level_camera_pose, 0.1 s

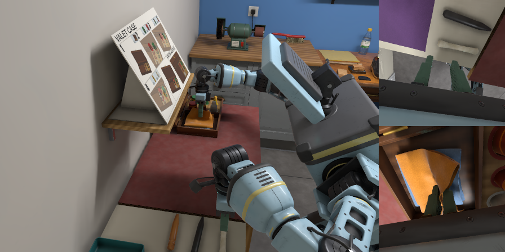R 69 760 1364, -1 99 -14, 16 14 98, 6. L 107 666 588, 1 100 -1, 15 1 99, 34. Base. Camera 818, 1 52 85, 100 -2 0
R517690591499599486516514598006 L527667397501600499515501599034 B500500500

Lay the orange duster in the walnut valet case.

R517690591499599486516514598032
